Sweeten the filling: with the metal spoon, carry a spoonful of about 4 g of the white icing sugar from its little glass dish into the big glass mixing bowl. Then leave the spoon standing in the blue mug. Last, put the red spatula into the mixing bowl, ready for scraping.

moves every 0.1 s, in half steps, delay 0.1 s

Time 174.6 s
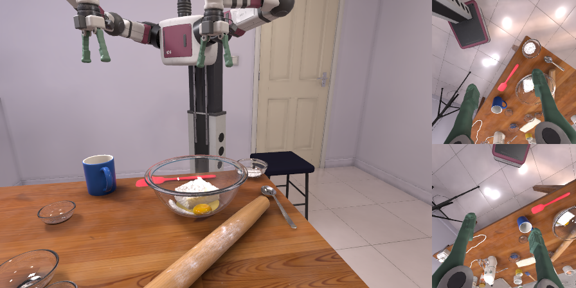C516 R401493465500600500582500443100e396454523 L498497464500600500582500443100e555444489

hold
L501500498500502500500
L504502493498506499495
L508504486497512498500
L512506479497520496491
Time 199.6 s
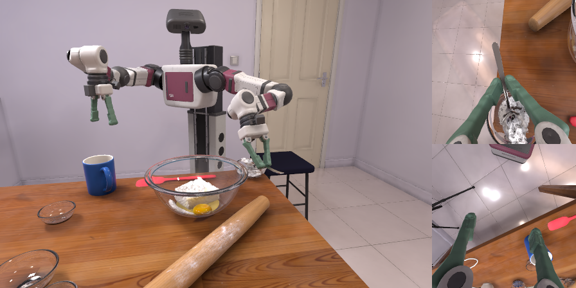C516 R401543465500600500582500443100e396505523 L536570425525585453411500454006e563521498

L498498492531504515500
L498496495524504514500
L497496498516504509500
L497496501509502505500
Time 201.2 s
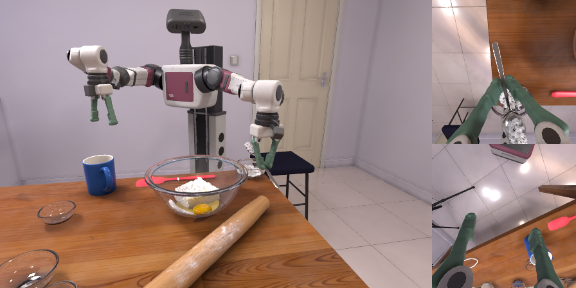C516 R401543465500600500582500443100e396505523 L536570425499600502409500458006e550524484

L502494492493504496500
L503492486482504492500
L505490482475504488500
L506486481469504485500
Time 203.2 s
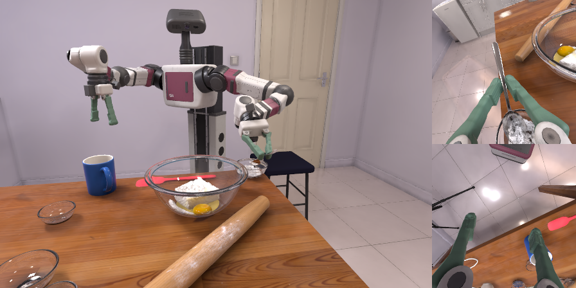C516 R401543465500600500582500443100e396505523 L535559418520550416402505480006e567527507

L493504512474508493500
L493510508481508494500
L494516503491504495500
L497522501504500497500
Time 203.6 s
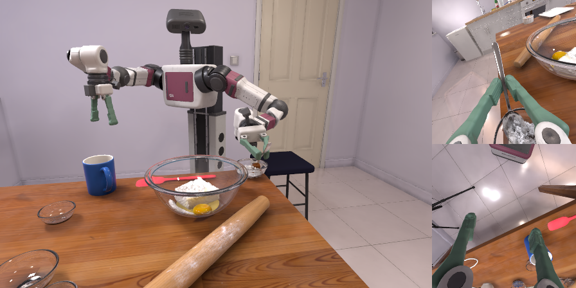C516 R401543465500600500582500443100e396505523 L533559420517531406401507485006e565541517

L500522500516496500500
L502522501525492500500
L501520503528490504500
L501518507525492505500
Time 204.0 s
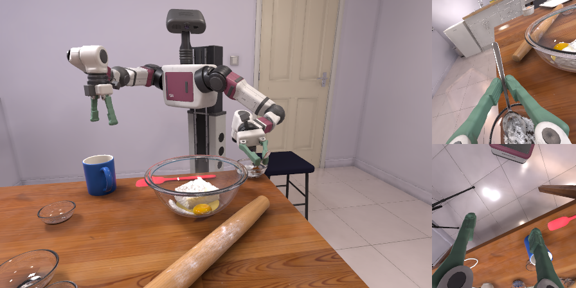C516 R401543465500600500582500443100e396505523 L533564421519540411402510483006e562545516

L501514510521492507500
L501510510517494510500
L501508510515494510500
L500504512513494510500
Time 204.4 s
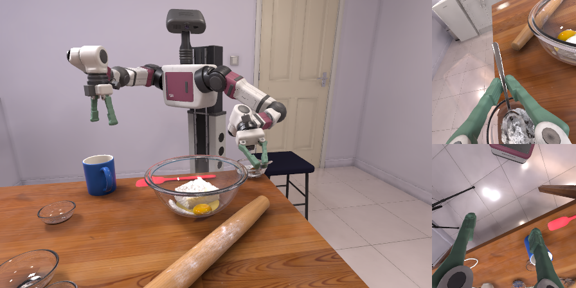C516 R401543465500600500582500443100e396505523 L533568422522556420403508479006e563541511

L500502512511494509500
L502500513512496507500
L501496510513498505500
L501496507514498503500
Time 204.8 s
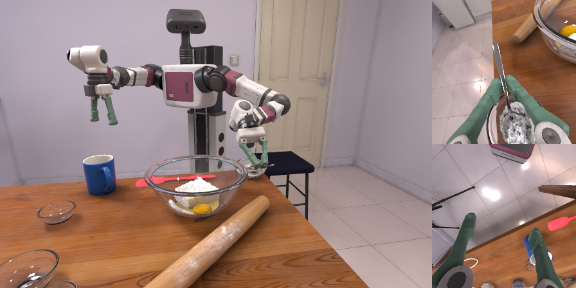C516 R401543465500600500582500443100e396505523 L534569425521564426403503476006e566532509

L500498504516500504500
L499500502519500506500
L501504498526500507500
L501506494530500508500
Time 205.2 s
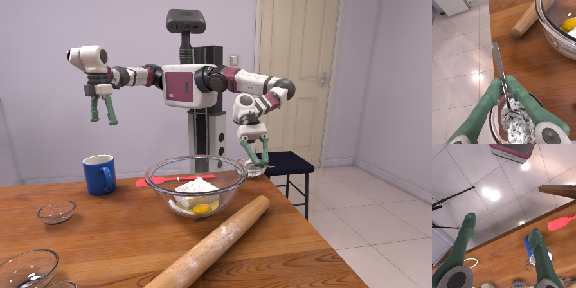C516 R401543465500600500582500443100e396505523 L534568426519574435403503475006e567516504

L500508491530500508500
L500508491531500510500
L502504492533500511500
L500498491533500511500
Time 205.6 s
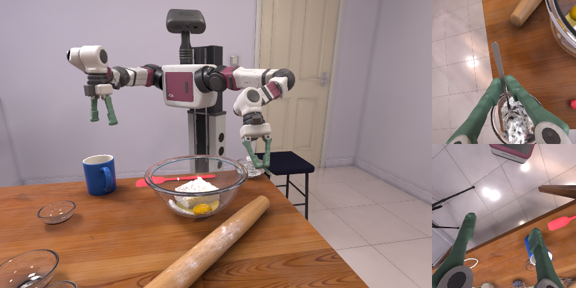C516 R401543465500600500582500443100e396505523 L534570424514588454403502476006e564509498

L498496495526500510500
L497496498519500506500
hold
hold
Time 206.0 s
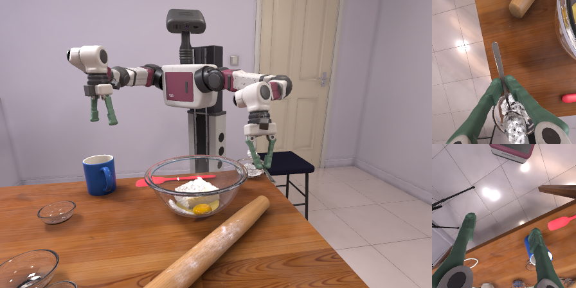C516 R401543465500600500582500443100e396505523 L534569422507596473403500476006e560515493

L500498500500500500500
hold
L500500500
hold
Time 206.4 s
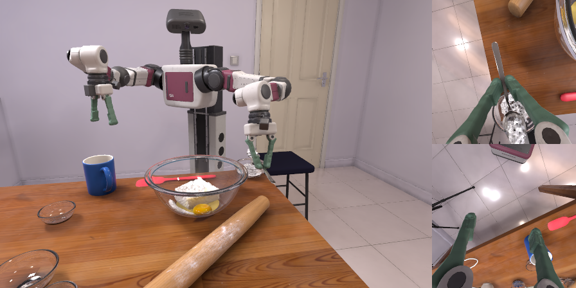C516 R401543465500600500582500443100e396505523 L534569422506596474403500476006e560516492

L500498500
L497492498
L493484492
L486472483498502499500
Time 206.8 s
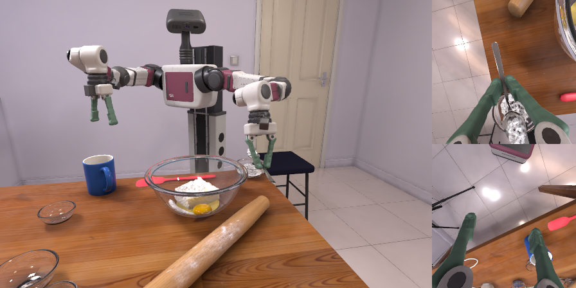C516 R401543465500600500582500443100e396505523 L534569422506596473403500476006e559516492

L478460474496504500500
L473452467494502499500
L470448460494502499500
L463456452494504499500
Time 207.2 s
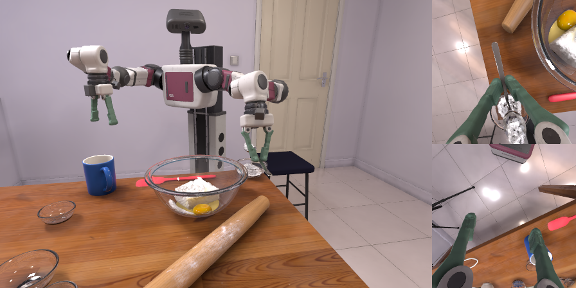C516 R401543465500600500582500443100e396505523 L530561417506595471403500478006e555519487

L457466446494504499500
L450478438495502497500
L445488430495502497500
L440494428492504498500
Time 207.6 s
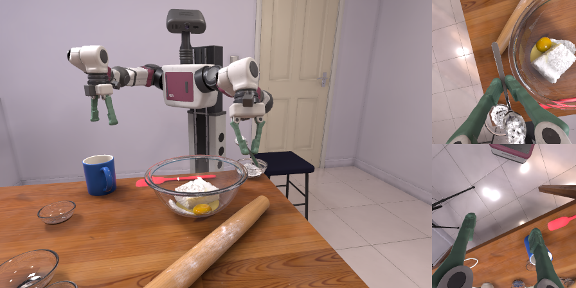C516 R401543465500600500582500443100e396505523 L520553404506594467402499480006e536528475

L440494428492504498500
L443492429490502497500
L447490434486502497500
L453484440478502495500
